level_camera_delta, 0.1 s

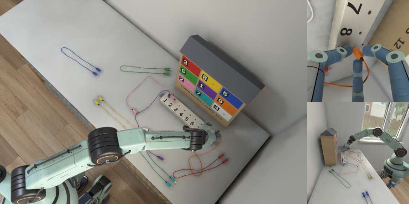R 285 1227 349, 48 82 32, 66 -58 48, 21, tips 0 -19 147, 16 9 146, -16 9 146. Base. Camera 1284, 1 92 38, 100 -1 0

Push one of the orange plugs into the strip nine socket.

R503495499486504513503t500499500i501501500m498502500 B500500500
